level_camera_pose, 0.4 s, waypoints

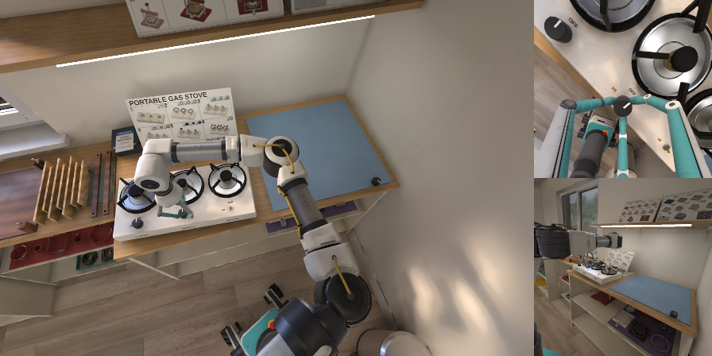R -311 869 340, 0 100 -1, 86 0 51, 28, tips 0 -21 198, 17 10 199, -18 10 199. Base. Head -39 60. Camera 1767, 0 87 49, 100 0 0
R422717335500600499586500551028t500500500i500500500m500500500 B500500500 E500500

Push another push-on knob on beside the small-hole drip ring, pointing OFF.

R422723335500600499586500551014t500520493i477483490m523483490
